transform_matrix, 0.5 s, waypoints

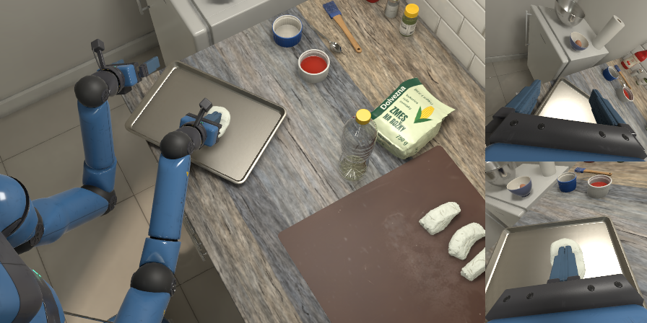R 604 379 92, 63 47 -62, 60 -80 0, 0. L 486 576 184, 62 53 -58, 76 -59 28, 94. Camera 338 -456 1487, 17 43 -88, 88 -47 -7
right matrix: 0.492 0.599 0.631 0.604 0.369 -0.800 0.472 0.379 0.788 0.001 -0.615 0.092; gripper: 0.000
left matrix: 0.195 0.757 0.624 0.486 0.612 -0.591 0.525 0.576 0.766 0.280 -0.578 0.184; gripper: 0.094

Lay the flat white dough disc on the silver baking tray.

right matrix: 0.459 0.655 0.600 0.593 0.395 -0.756 0.522 0.421 0.796 -0.003 -0.606 0.080
left matrix: 0.195 0.756 0.624 0.486 0.612 -0.591 0.525 0.576 0.766 0.280 -0.578 0.184
